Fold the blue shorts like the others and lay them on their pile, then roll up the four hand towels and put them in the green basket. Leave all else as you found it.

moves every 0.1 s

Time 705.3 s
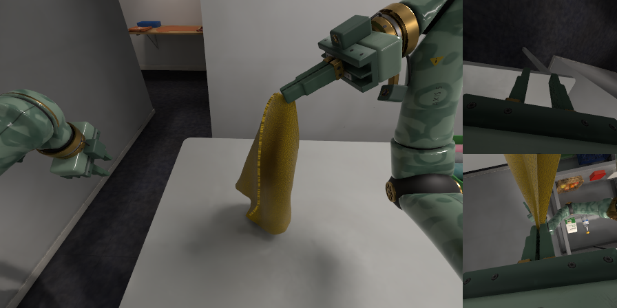C542 R524531315415553494507500400002e590569296 L422587330496591542492458590033e382569257 E494542

hold
hold
hold
hold
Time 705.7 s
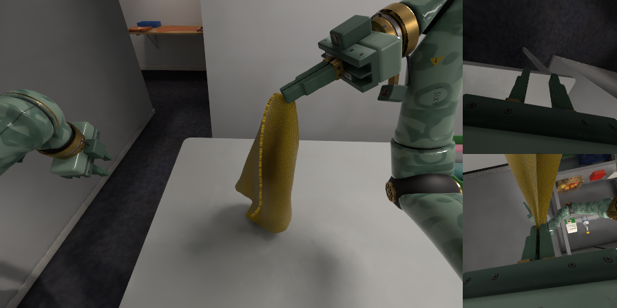C542 R524531315415553494507500400002e590569296 L422587330496591542492458590033e382569257 E494542

hold
hold
hold
hold
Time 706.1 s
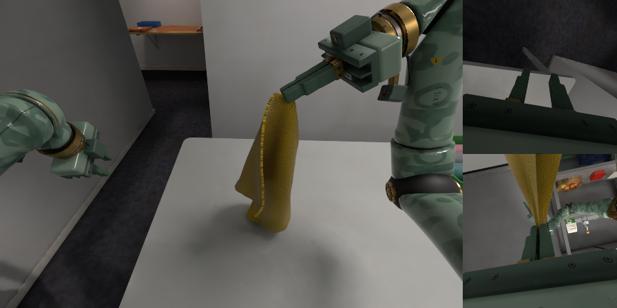C542 R524531315415553494507500400002e590569296 L422587330496591542492458590033e382569257 E494542

hold
hold
hold
hold
